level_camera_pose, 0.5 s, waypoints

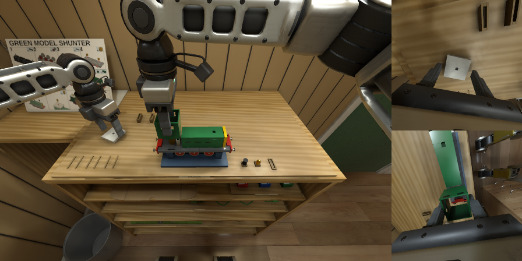R -67 238 267, 0 100 0, 1 0 -100, 52. L -291 353 357, 0 100 0, 91 0 -40, 70. Base. Head 0 45. Camera 394, 0 71 71, 100 0 0
R483559317500600500501500400052 L427588339500600500591500460070 B500500500 E500500

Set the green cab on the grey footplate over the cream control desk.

R484569317500600500501500400048 L427592339500600500591500460070
